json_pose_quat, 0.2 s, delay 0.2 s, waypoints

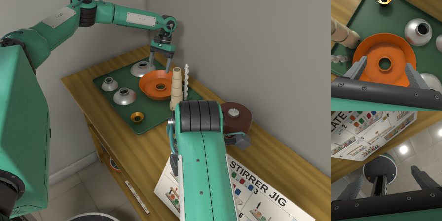R 460 -198 354, 0 0 -100, 0 -100 0, 110. L 582 543 147, -31 -28 -91, -63 77 -3, 88. Camera 332 -462 878, 19 68 -71, 96 -29 -2
{"right": {"position": [0.460, -0.198, 0.354], "rotation": [0.000, 1.000, 0.000, -0.001], "gripper": 0.110}, "left": {"position": [0.582, 0.543, 0.147], "rotation": [0.196, 0.325, -0.921, 0.083], "gripper": 0.088}}

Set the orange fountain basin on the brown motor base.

{"right": {"rotation": [0.000, 1.000, -0.003, -0.001]}, "left": {"position": [0.582, 0.545, 0.085], "rotation": [0.219, 0.368, -0.899, 0.092], "gripper": 0.085}}
